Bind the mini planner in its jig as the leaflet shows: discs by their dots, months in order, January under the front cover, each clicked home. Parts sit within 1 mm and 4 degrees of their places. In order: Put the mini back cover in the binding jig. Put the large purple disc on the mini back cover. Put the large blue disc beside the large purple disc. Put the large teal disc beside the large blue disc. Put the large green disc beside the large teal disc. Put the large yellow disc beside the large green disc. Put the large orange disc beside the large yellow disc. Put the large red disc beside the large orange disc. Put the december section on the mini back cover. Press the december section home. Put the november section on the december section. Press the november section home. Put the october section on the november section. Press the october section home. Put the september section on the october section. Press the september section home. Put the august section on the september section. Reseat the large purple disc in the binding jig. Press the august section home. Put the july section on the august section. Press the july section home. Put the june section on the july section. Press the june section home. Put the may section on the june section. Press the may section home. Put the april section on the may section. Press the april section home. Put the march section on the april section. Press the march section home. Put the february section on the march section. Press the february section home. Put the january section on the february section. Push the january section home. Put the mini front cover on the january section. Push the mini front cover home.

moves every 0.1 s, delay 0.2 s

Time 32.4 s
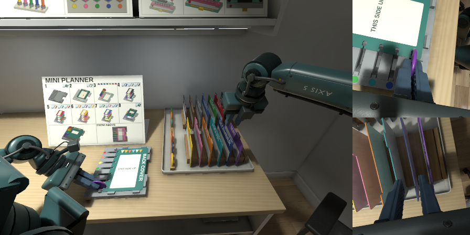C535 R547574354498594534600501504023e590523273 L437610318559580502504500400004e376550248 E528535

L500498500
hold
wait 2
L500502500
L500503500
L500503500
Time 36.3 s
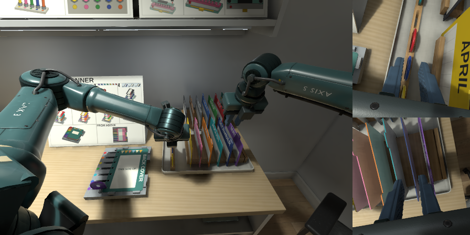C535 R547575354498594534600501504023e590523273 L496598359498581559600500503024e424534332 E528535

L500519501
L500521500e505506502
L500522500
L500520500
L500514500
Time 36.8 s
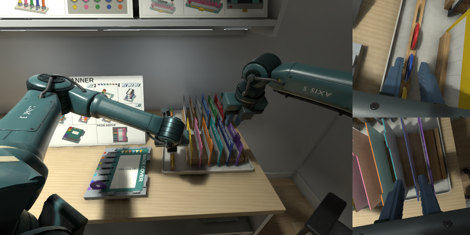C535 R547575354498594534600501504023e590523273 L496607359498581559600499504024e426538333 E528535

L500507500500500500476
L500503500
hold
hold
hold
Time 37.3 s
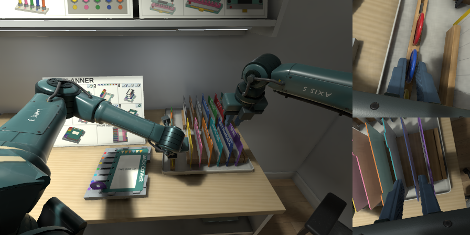C535 R547575354498594534600501504023e590523273 L496613359498581559600499504007e427541334 E528535

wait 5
L500499500
L500493500
L500485500
L500474500
L499466500500501500500
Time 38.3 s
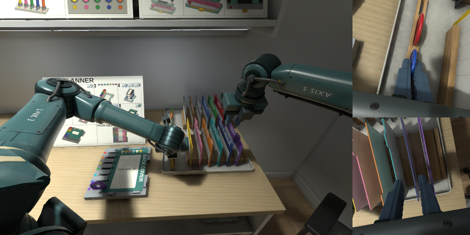C535 R547575354498594534600501504023e590523273 L496611359498581559600499504004e426539333 E528535

L494469499500506500500
L486479498500511500500
L475490497500519500500
L467497496500526500500
L462499495500530500500
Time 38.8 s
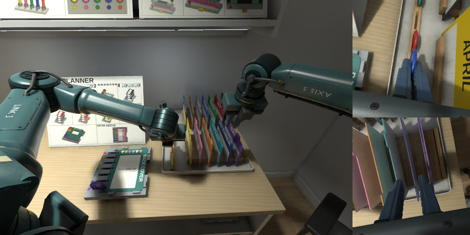C535 R547575354498594534600501504023e590523273 L492597359505581559600499492004e411535326 E528535

L461499493500531500500
L462500490500530500500
L464501487501528501500e463517438
L465501482501527501500
L465502475500527500500
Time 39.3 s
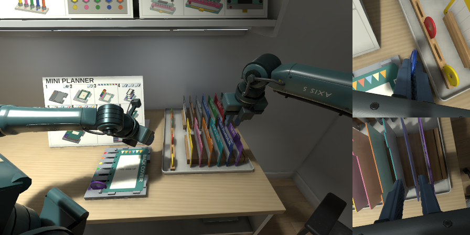C535 R547575354498594534600501504023e590523273 L471596355535581547581499441004e382541294 E528535

L464502470500528501500e485511445
L463503465501529501500e491511447
L463503462500529501500e495512451
L462504460500529500500e499511456
L465503463500528500500e501508467
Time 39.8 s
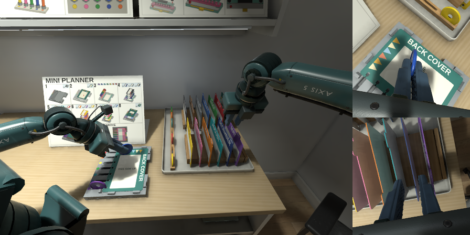C535 R547574354498594534600501504023e590523273 L451597339554581525541500409004e375548264 E528535

L474503472500521501500
L484502482499514501500
L492501492499507501500
L497501498
hold
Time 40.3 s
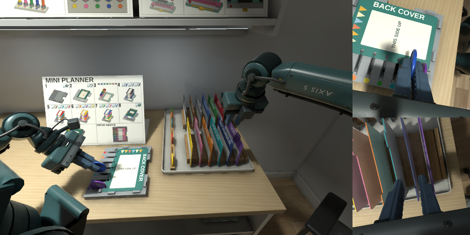C535 R547574354498594534600501504023e590523273 L437597324559580503505500400004e375550253 E528535

hold
L500506499
L501513499
L501519500
L500523501e500502503
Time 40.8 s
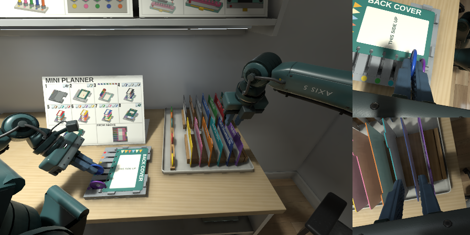C535 R547574354498594534600501504023e590523273 L437600324559581502504500400004e375550253 E528535

L500522501e500504502
L501519500e500503502
L501516500
L502513500
L502512500
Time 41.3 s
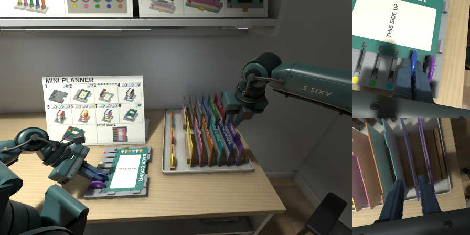C535 R547574354498594534600501504023e590523273 L437611324559581503504500400004e375551255 E528535

L503514500
L503515500
hold
L503513500
L502510500
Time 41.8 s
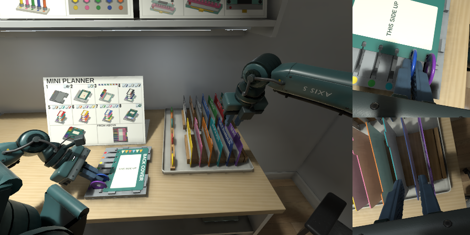C535 R547574354498594534600501504023e590523274 L437611325560580503504501400004e375551256 E528535

L501504499
L500498499
L500496500
L500495500
hold
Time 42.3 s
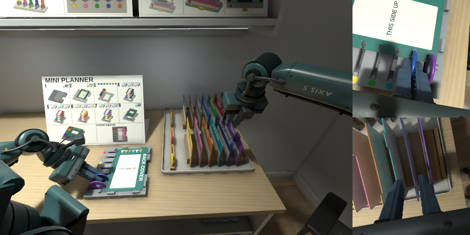C535 R547574354498594534600501504023e590523273 L437610324559581502504500400004e375550255 E528535

L500498500
hold
hold
hold
L500502500e501505499
L500504500e501505500
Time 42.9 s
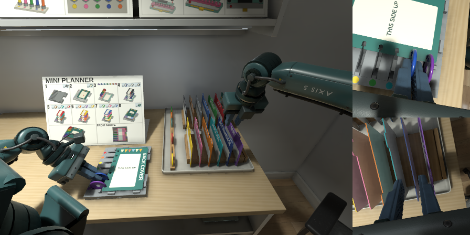C535 R547574354498594534600501504023e590523273 L437609324559581502504500400004e375550255 E528535

L500504500e500501501
L500502500500500500511
hold
hold
hold
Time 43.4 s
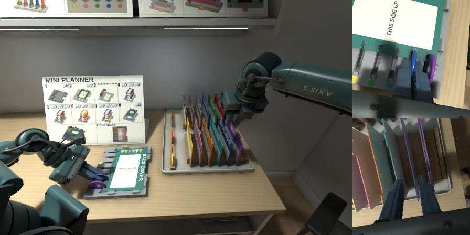C535 R547574354498594534600501504023e590523273 L437610324559581503505500400010e375551255 E528535

hold
L500498500
L500493500
L500481501
L502471504500498500500
L510471512500493500500e500500506
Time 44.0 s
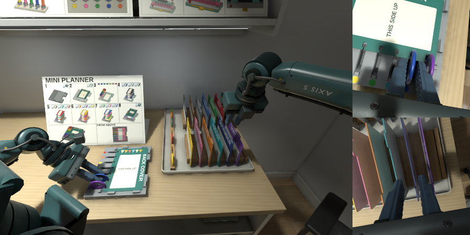C535 R547574354498594534600501504023e590523273 L437608324559581503504500400015e375550254 E528535

L519478523500487500500
L528488537500480500500
L534497545500474500500e501489544
L538500549500471500500e505488553
L539501550500471499509e511488559
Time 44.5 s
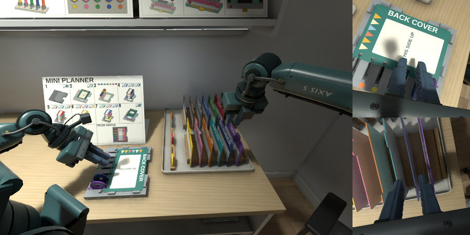C535 R547574354498594534600500504023e590523273 L447597337556581516528500404015e375547267 E528535

L539501551500471499500
L537501551500470500500
L536501551501470500500
L535501551501471500500
L534501552501471500500
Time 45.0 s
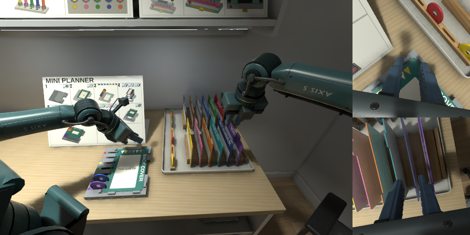C535 R547575354498594534600500504023e590523273 L468598364539581543574499433024e387539302 E528535

L533501551500471500500
L533501551500471500500e563490547
L531501549501472501500
L526499541501476501500
L520500530500481500500
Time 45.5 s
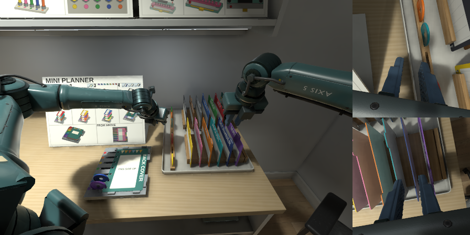C535 R547574354498594534600500504023e590523273 L487598391512581557598499480024e418533329 E528535

L510500518500489500500
L504500508501495501500
L500500503
hold
hold
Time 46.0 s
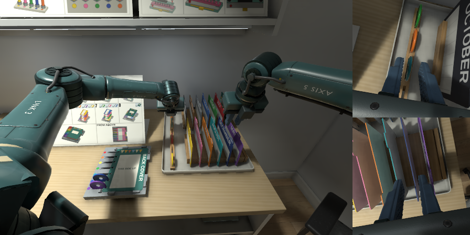C535 R547574354498594534600500504023e590523273 L494598403498581559600500504024e432534335 E528535

hold
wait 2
L501507500
L501514500
L501520500
L501522500
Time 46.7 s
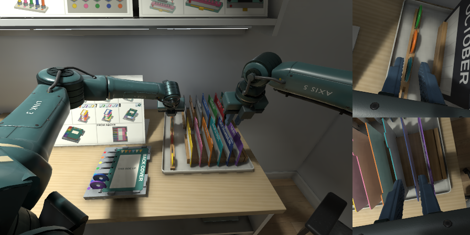C535 R547574354498594534600501504023e590523273 L494600403498581559600500504024e432535335 E528535

L501522499
L500520500e504505501
L500515500
L500507500500500499476
L500503500
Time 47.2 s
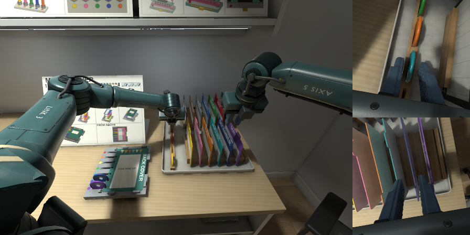C535 R547574354498594534600501504023e590523273 L495612403497581559600500504024e434539336 E528535

hold
hold
hold
hold
hold
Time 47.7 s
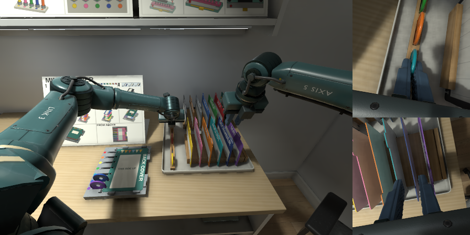C535 R547574354498594534600501504023e590523273 L495612403498581559600499504004e434540336 E528535

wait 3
L500499500
L500494500
L500486500
L500474500
L499466498500501500500
L495470492500505501500
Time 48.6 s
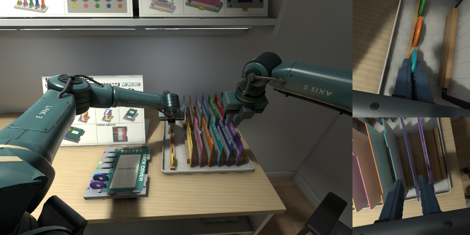C535 R547574354498594534600501504023e590523273 L495606403498581559600499504004e433537335 E528535

L488479486500510501500
L478490475500517500500
L470497464499523500500e441497472
L466501456499527500500
L465502453500530500500
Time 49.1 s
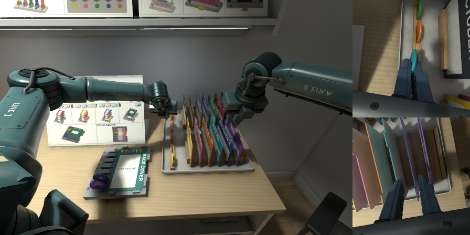C535 R547574354498594534600501504023e590523273 L485596392512581558598500479004e413533327 E528535

L463502452500531500500
L462502452500530500500
L463502453500529500500
L463502453499530500500
L462502452499530500500e475516439
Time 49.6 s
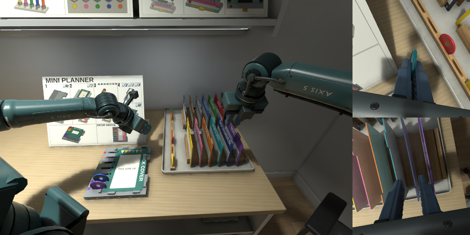C535 R547574354498594534600501504023e590523273 L466597366540581543572501431004e384540298 E528535

L461502451500530500500e482518440
L461502451500531500500e489517446
L461502452499530500500e494513453
L466501459499526500500e497508464
L474501468500520500500e500505477
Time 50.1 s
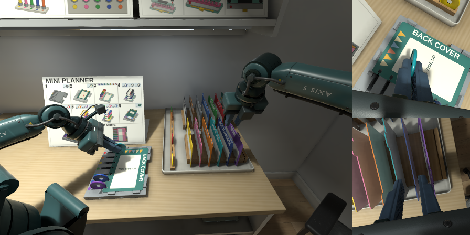C535 R547575354498594534600501504023e590523273 L445598340557581515525500403004e375549267 E528535

L484501481499512501500e500503488
L492501491499506501500
L497501497
hold
hold
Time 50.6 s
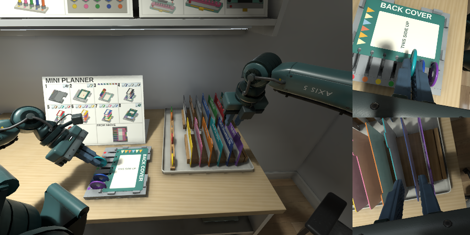C535 R547574354498594534600501504023e590523273 L437597330559581502504500400004e375550259 E528535

hold
L500506501
L500513501
L500520501500499499500
L500523500
L500522500
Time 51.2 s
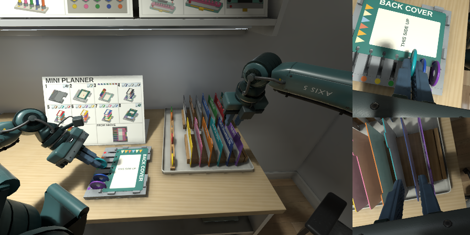C535 R547574354498594534600501504023e590523273 L437603331559581502504500400004e375550260 E528535

L500519500
L501516500e500503501
L502513500
L502511500
L503514500500500501500
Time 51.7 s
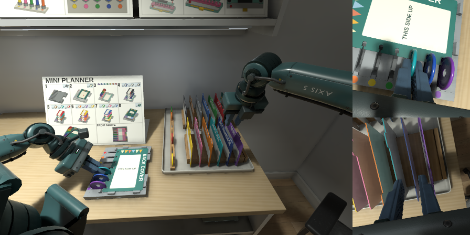C535 R547574354498594534600501504023e590523273 L437611331560580503505500400004e375551262 E528535

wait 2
L503513500
L502510500
L501504500
L500498500
L499496500
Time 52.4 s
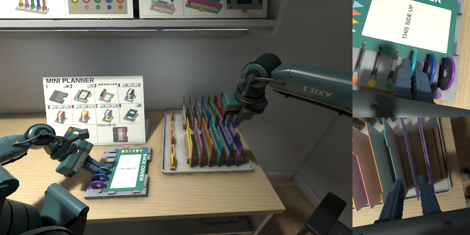C535 R547574354498594534600501504023e590523273 L437611331560580503505500400004e375551262 E528535

L499494500
hold
hold
hold
L500502500
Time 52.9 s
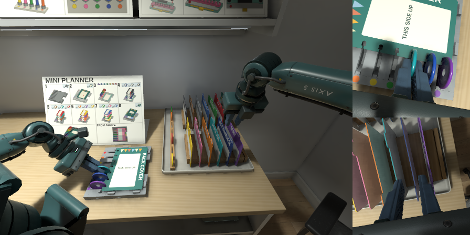C535 R547574354498594534600501504023e590523273 L437609331559581503505500400004e375550261 E528535

L500504500
L500504500
L500503500500500500511
hold
hold
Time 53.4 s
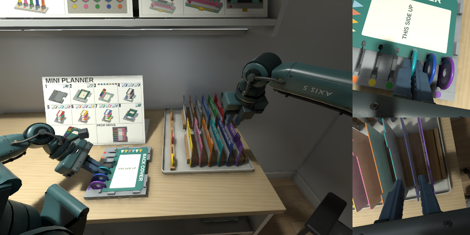C535 R547574354498594534600501504023e590523273 L437611331559581503505500400004e375550261 E528535

hold
hold
hold
hold
hold
hold
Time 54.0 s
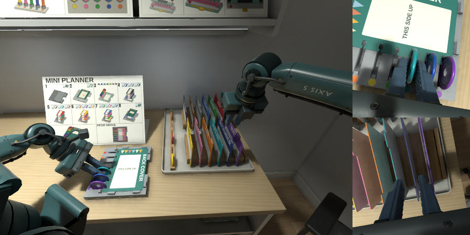C535 R547574354498594534600501504023e590523273 L437611331559581503505500400015e375550261 E528535

L500498500
L500494500
L501483500e500502496
L503472502500499500500e500502496
L510469510500494500500e500500503
L519473519500489499500
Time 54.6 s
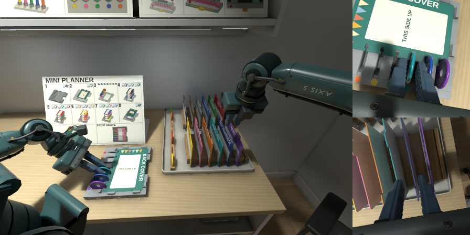C535 R547574354498594534600501504023e590523273 L437604331559581504505500400015e375550260 E528535

L530481530501483499500
L539489538501478499500
L543492543501475499500e506488546
L544493545501474499509e511487553
L544493545502473498500e518486556
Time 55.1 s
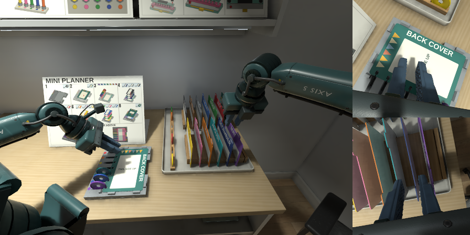C535 R547575354498594534600500504023e590523273 L454595348555580524538501408015e376546276 E528535

L545494544502473498500
L544493545502474498500
L541494545501474499500
L536495548501475499500
L530499551501476499500
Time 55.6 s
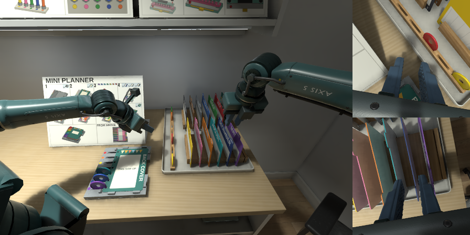C535 R547574354498594534600500504023e590523273 L478591372539578549577501437024e391537309 E528535

L521503556502477499500e548490539
L514506559502479500500
L509507562502480500500
L507509561501481500500
L506509560501482500500
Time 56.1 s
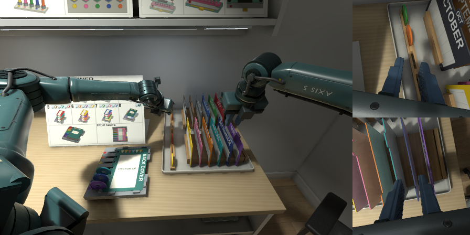C535 R547574354498594534600500504023e590523273 L489592402517576562596501473024e417533329 E528535

L506508557501483500500
L505506548501485500500
L503505536501488500500
L500503522501493500500
L498501510
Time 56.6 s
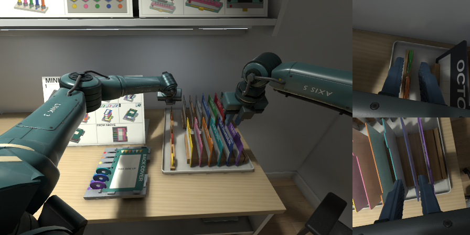C535 R547574354498594534600500504023e590523273 L493596429499576565600500501024e445539337 E528535

L498501503501499501500
hold
hold
hold
hold
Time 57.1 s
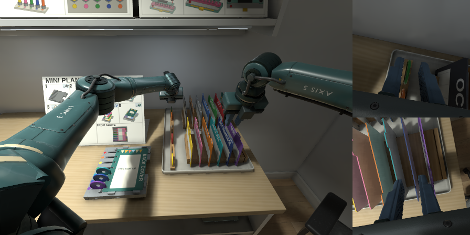C535 R547574354498594534600501504023e590523273 L493597431497575566600500504024e449540338 E528535

hold
L500507500499500500500
L500514500
L501520501499500499500
L501522501
L501523500
L500522500
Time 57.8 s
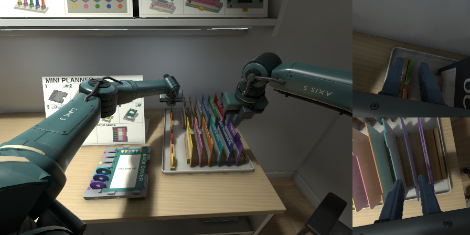C535 R547574354498594534600501504023e590523273 L493603432498576565600499504024e451544337 E528535

L499517500
L500511500500501500476
L500505500
hold
hold
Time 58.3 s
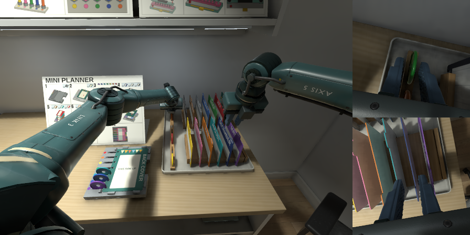C535 R547574354498594534600501504023e590523273 L493612432498576565600499503012e453549337 E528535

hold
hold
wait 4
L500499500
L500496500
L500490500
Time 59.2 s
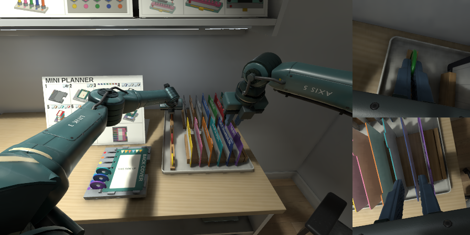C535 R547574354498594534600501504023e590523273 L493612432498576565600499503004e453549337 E528535

L500479500e496485502
L500469498
L499467493499502500500
L498473486499504500500
L497482472499509501500
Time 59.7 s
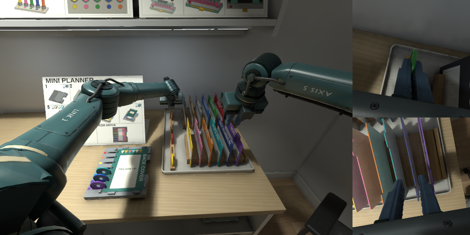C535 R547575354498594534600501504023e590523273 L493600430499576564600499502004e448541338 E528535

L496490457499515501500
L494494446499518500500
L493495440499520500500
L494494438499521501500
L493494438498522501500e452496474
